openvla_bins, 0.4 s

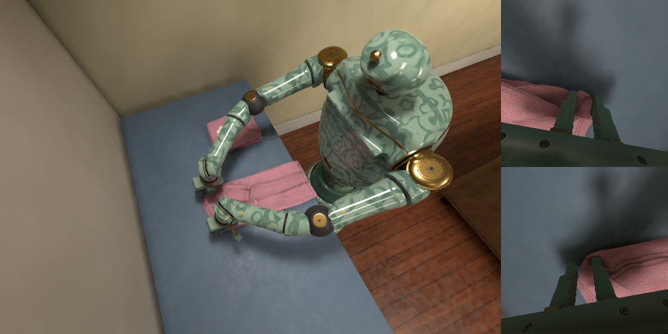R -190 111 1003, -23 53 82, 90 -22 39, 22. L -121 250 933, -21 54 81, -90 23 -38, 22. Base. Camera 971, -2 -46 -89

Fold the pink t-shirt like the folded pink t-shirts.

129 114 103 123 120 133 50 129 115 103 124 118 133 51 128 128 128
